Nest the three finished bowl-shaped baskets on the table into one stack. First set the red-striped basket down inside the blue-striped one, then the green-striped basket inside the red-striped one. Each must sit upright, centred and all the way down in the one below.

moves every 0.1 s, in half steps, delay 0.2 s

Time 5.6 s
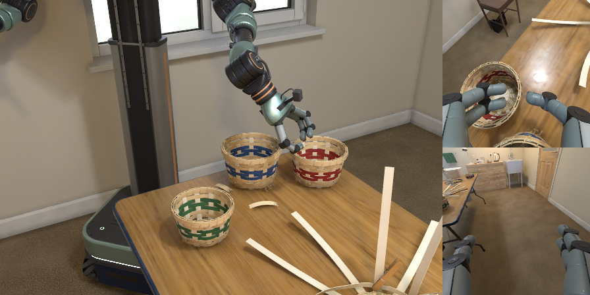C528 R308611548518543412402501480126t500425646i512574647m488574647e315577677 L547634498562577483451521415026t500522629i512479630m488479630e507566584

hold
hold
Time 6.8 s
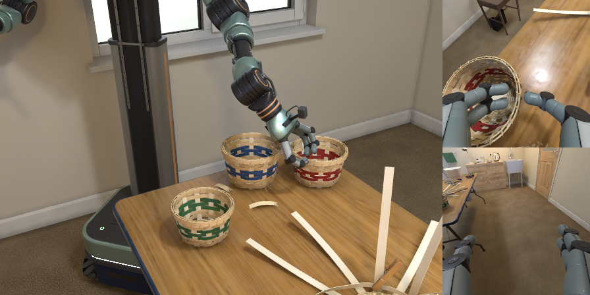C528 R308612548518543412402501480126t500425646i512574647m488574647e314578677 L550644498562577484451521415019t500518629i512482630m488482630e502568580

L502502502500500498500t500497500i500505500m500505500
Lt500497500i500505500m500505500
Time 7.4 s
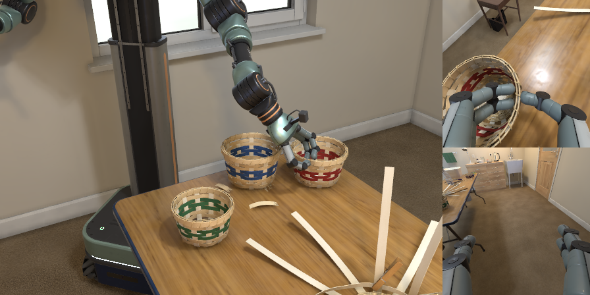C528 R308612548518543412402501480126t500425646i512574647m488574647e314578677 L551646497562576484452521415006t500513629i512491630m488491630e500568578

L500496502t500495496i500504497m500504497
L500488502t500488492i500508494m500509494
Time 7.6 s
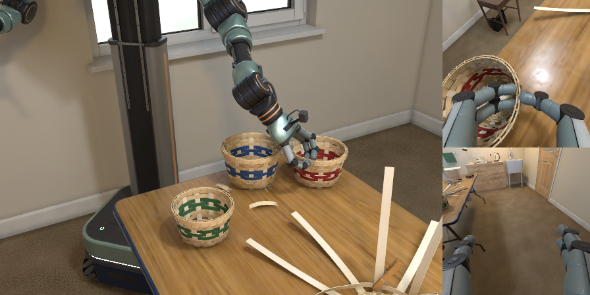C528 R308612548518543412402501480126t500425646i512574647m488574647e314578677 L551646497563576484452521415003t500512630i512493631m488492631e500568578

L500474502t500484488i500512491m500513491
L500452502t500485489i500512492m500512492
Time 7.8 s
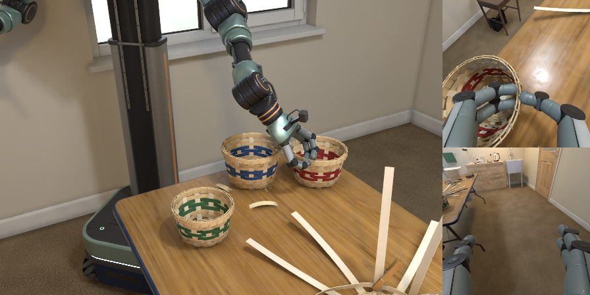C528 R308612548518543412402501480126t500425646i512574647m488574647e314578677 L551646497562576484452521415002t500512629i512493630m488493630e500568578

L498430504t500483488i500514491m500512493
L492412503500502500500i500514492
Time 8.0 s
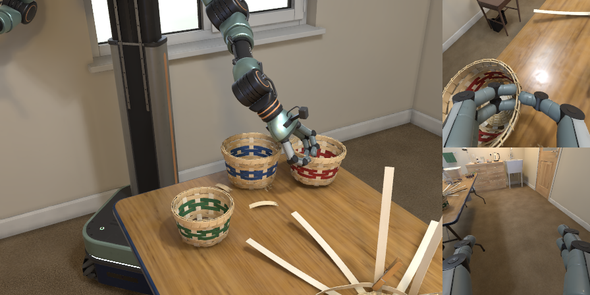C528 R308612548518543412402501480126t500425646i512574647m488574647e314578677 L551643497563576484452521415001t500511629i512493630m488494629e502568579

L483406504500506502500
L467406506500512502500
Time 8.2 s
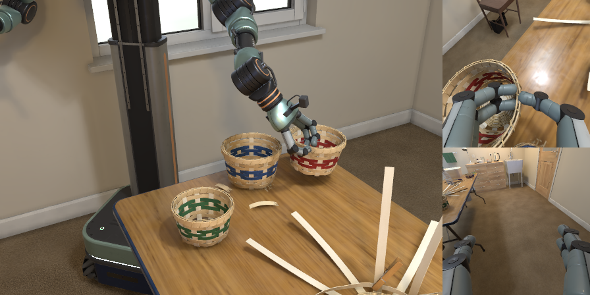C528 R308612548518543412402501480126t500425646i512574647m488574647e314578677 L550635497563576483451521415001t500511629i512493630m488494629e506566582

L451416511500518500500
L430436512500522500500
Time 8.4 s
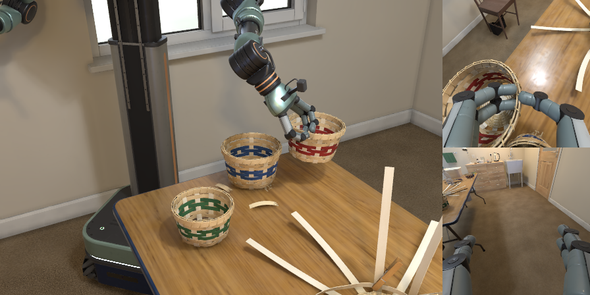C528 R308612548518543412402501480126t500425646i512574647m488574647e314578677 L548625498562577481449521417000t500511629i512493630m488494630e512563585

L416452513500522502500
L406470514500520502500
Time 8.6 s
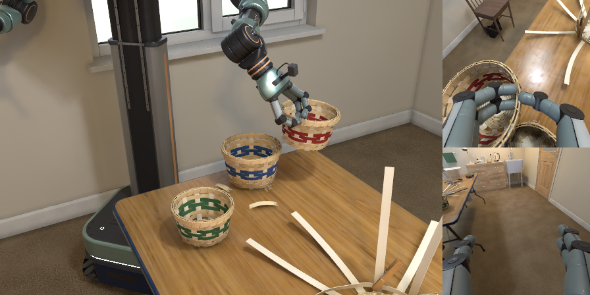C528 R308612548518543412402501480126t500425646i512574647m488574647e314578677 L542617499560576476443521421000t500511629i512493630m488494630e519558589

L402484513500520500500
L402498513500520500500
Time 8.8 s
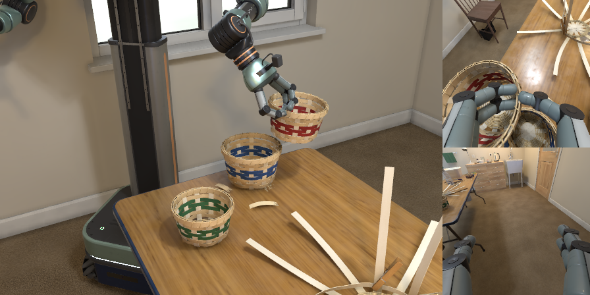C528 R308612548518543412402501480126t500425646i512574647m488574647e314578677 L533612500558577471436520426000t500511629i512493630m488494630e522555591

L404504514500522502500
L412510514500522502500
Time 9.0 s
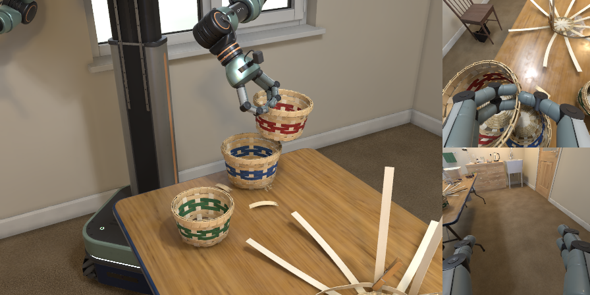C528 R308612548518543412402501480126t500425646i512574647m488574647e314578677 L522612501555576467431520430000t500511629i512493630m488494630e520557593

L426512512500520500500
L447512508500514500500
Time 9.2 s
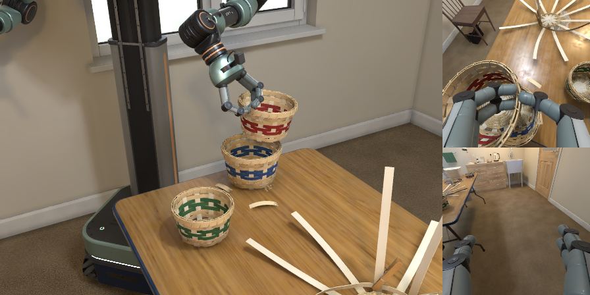C528 R308612548518543412402501480126t500425646i512574647m488574647e314578677 L512612502552577463426520436000t500511629i512493630m488494630e517563595

R500498502 L469506505500510500500
L485504504
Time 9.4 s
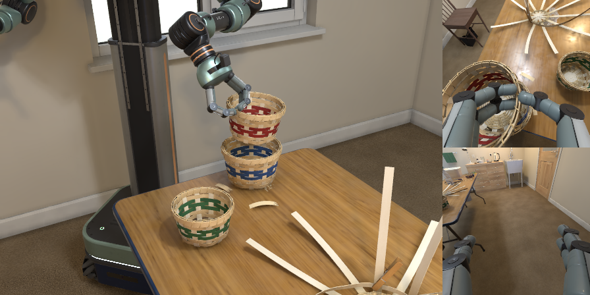C528 R308612548518543412402501480126t500425646i512574647m488574647e314578677 L505614503549577460421520441000t500511629i512493630m488494630e512568598

hold
L500498502
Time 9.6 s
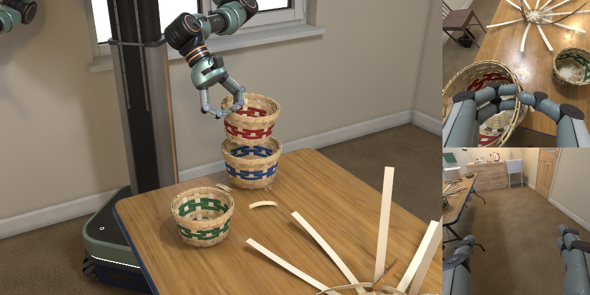C528 R308612548518543412402501480126t500425646i512574647m488574647e314578677 L502615504548577458420520444000t500511629i512493630m488494630e510570599

hold
L500498502
L500506500496504500500
